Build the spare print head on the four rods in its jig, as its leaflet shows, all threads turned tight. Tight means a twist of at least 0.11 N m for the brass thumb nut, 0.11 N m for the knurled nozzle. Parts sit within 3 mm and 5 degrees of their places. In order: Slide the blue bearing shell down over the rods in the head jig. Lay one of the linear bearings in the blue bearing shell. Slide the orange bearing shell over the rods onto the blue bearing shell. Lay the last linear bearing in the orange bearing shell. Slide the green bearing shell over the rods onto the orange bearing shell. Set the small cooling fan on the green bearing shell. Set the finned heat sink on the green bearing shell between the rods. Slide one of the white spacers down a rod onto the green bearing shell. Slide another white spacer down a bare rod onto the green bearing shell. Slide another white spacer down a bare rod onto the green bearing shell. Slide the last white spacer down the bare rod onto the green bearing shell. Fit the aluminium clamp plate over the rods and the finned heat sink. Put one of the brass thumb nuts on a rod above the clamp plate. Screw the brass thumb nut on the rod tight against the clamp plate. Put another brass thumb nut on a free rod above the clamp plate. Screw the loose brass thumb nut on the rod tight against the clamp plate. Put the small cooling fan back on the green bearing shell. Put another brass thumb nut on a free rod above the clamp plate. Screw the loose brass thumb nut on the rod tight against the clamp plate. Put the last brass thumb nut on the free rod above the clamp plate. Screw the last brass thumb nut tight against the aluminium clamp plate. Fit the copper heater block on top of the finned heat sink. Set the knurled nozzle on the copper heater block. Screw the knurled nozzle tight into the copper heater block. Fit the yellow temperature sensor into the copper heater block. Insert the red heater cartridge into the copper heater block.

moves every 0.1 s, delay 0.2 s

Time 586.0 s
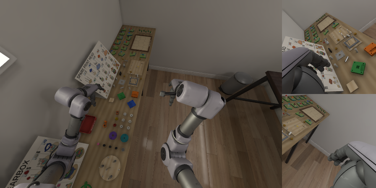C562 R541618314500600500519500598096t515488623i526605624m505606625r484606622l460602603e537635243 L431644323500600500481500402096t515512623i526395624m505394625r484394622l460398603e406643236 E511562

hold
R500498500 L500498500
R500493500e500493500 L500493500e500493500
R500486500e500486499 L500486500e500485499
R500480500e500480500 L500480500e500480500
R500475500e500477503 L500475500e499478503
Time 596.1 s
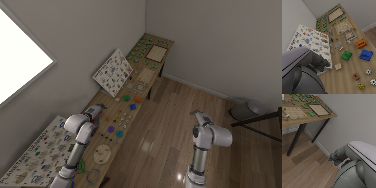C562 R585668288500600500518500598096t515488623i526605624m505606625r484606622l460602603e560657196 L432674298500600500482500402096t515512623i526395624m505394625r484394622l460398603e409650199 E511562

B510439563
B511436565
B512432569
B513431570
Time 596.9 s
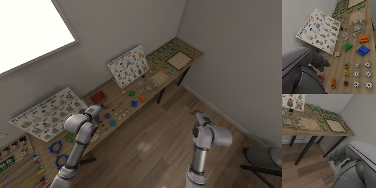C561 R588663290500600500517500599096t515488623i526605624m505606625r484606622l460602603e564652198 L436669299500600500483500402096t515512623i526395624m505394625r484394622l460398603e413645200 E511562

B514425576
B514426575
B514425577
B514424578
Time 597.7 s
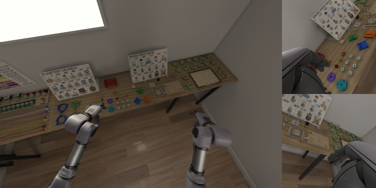C562 R583664291500600500517500599096t515488623i526605624m505606625r484606622l460602603e559653198 L430670299500600500483500401096t515512623i526395624m505394625r484394622l460398603e408646200 E511562

B513430571
B513431570
B512433568
B512435567
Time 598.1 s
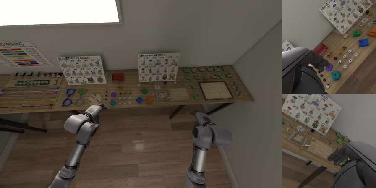C561 R585665291500600500517500599096t515488623i526605624m505606625r484606622l460602603e561653199 L432670299500600500483500401096t515512623i526395624m505394625r484394622l460398603e410646200 E511562

B511437564
B510440561
B509443558
B509445556
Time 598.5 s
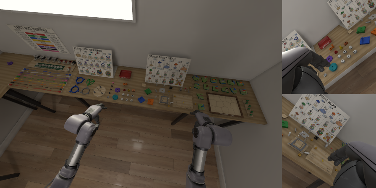C561 R583665295500600500518500598096t515488623i526605624m505606625r484606622l460602603e558654203 L430671305500600500482500402096t515512623i526395624m505394625r484394622l460398603e407647206 E511562

B509448552
B508451549
B507455546
B506459543
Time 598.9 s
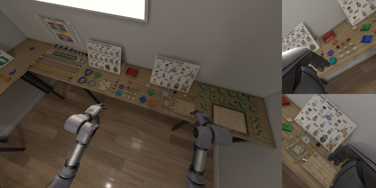C562 R587663290500600500517500599096t515488623i526605624m505606625r484606622l460602603e563652198 L434669300500600500483500402096t515512623i526395624m505394625r484394622l460398603e412645200 E511562

B506463538
B505466535
B504470530
B503474526
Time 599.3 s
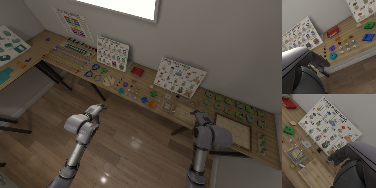C561 R583664292500600500518500598096t515488623i526605624m505606625r484606622l460602603e558652200 L431670302500600500482500402096t515512623i526395624m505394625r484394622l460398603e408646203 E511562

B503478522
B503482518
B502487513
B501492508
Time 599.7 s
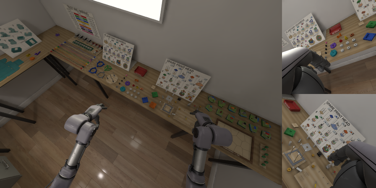C562 R580662290500600500518500598096t515488623i526605624m505606625r484606622l460602603e555650198 L428667301500600500482500402096t515512623i526395624m505394625r484394622l460398603e405643201 E511562

B500496504
hold
hold
hold
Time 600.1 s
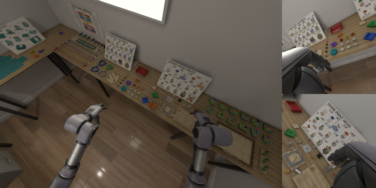C562 R584663282500600500520500598096t515488623i526605624m505606625r484606622l460602603e557652190 L431669295500600500480500402096t515512623i526395624m505394625r484394622l460398603e406645197 E511562

hold
hold
E488499
E462497
E428493
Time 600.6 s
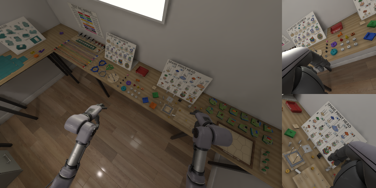C562 R584663282500600500520500598096t515488623i526605624m505606625r484606622l460602603e557652190 L431669296500600500480500402096t515512623i526395624m505394625r484394622l460398603e406645197 E511562

E400491
E385489
E388490
E411492
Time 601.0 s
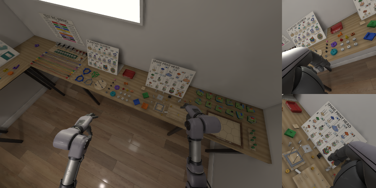C560 R571667303500600500501500600096t515488623i526605624m505606625r484606622l460602603e562655208 L419672289500600500498500400096t515512623i526395624m505394625r484394622l460398603e413648187 E498560

E445495
hold
hold
hold
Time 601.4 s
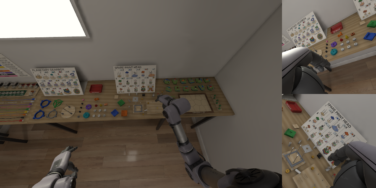C558 R536668327500600500458500591096t515488623i526605624m505606625r484606622l460602603e569656237 L405674247500600500542500409096t515512623i526395624m505394625r484394622l460398603e444650153 E474558

hold
hold
hold
R517508504499506502500
R536517509498512504500
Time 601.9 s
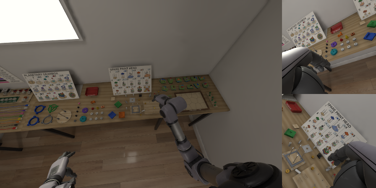C558 R531668328500600500453500588096t515488623i526605624m505606625r484606622l460602603e569656241 L405674241500600500547500412096t515512623i526395624m505394625r484394622l460398603e449650150 E472558

R551524512497516505500
R555527514497517507500
R559529515497519507500
R560528514497519507500
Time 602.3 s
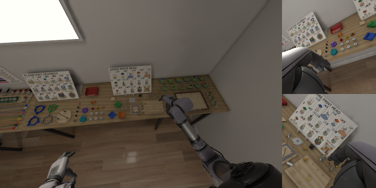C558 R546676332494600497469501595096t515488623i526605624m505606625r484606622l460602603e590652242 L405674241500600500547500412096t515512623i526395624m505394625r484394622l460398603e449650149 E472558

R553526513498518507500
R547522511498516506500
R534516508498511504500
R523512506499508502500
